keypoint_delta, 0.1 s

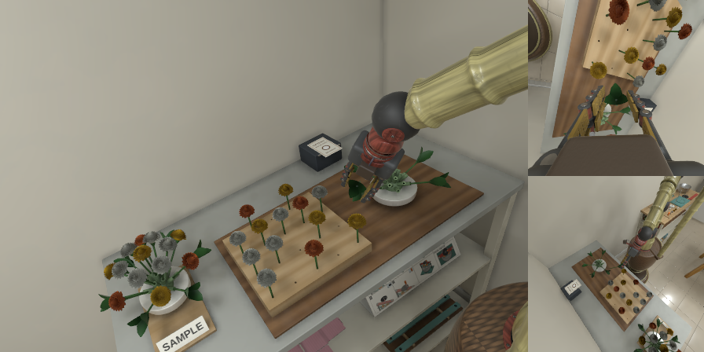R 118 536 628, -17 87 45, -77 -41 49, 45. Base. Camera 761, -12 59 80, 98 20 0

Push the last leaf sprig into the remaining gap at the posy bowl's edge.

R527510491504490516518510490 B500500500
